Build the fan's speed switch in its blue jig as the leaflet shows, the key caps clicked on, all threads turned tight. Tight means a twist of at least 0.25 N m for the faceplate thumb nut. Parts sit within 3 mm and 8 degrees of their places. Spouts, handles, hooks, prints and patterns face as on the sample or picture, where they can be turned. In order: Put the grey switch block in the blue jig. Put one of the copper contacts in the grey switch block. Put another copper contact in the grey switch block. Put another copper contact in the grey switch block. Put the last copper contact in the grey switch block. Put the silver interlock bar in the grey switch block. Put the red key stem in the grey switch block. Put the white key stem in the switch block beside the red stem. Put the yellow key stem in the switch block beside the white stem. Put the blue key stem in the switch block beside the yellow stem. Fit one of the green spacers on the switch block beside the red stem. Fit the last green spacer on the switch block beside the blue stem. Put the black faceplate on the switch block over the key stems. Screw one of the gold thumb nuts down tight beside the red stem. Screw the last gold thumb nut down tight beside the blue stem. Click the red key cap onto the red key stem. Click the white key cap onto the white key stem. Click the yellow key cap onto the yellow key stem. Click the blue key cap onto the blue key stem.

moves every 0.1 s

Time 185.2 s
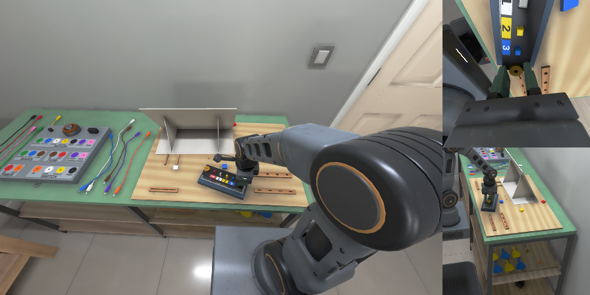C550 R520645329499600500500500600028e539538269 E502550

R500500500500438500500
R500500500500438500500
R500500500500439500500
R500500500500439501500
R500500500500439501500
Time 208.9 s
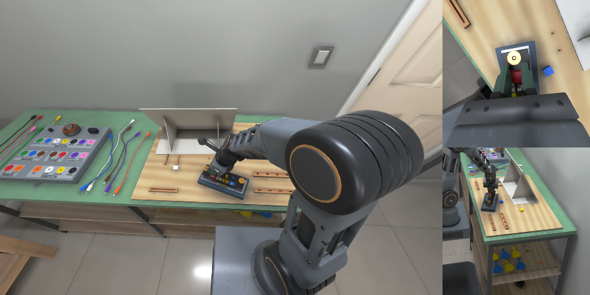C550 R490645341459589517538500592020e534540278 E502550

hold
hold
R500502500
R500500500500500501510
R500500500500500500507
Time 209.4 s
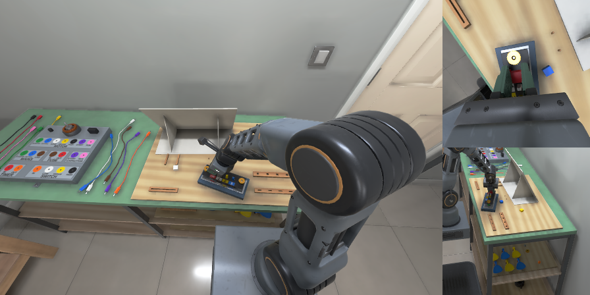C550 R490644341459589518538500592020e534540277 E502550

R500500500500500500500
hold
R500500500
hold
hold
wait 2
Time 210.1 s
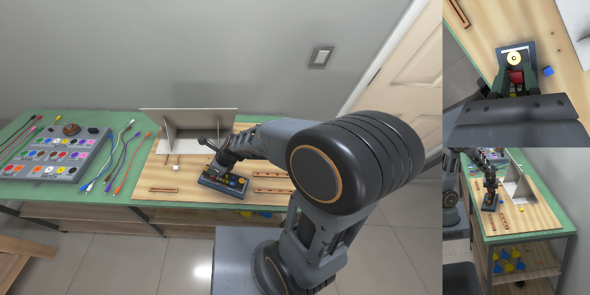C550 R490645341459589517538500592027e534540277 E502550

R498493500500499500500
R494487502501496498500
R485488505505485494500
R475494509509474490505
R471501510510467488500
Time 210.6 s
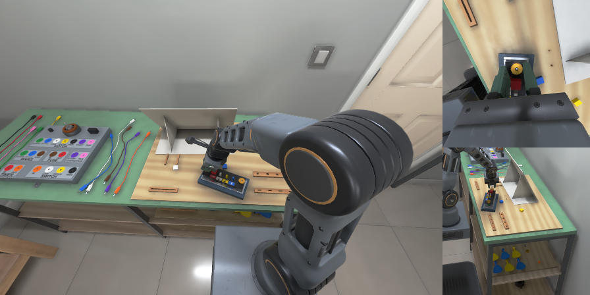C550 R483640344464592515512489599028e532541278 E502550

R472505509510464487500
R473508509509463487500
R473509509508463488500
R473509509507462489500
R474509508506461489500
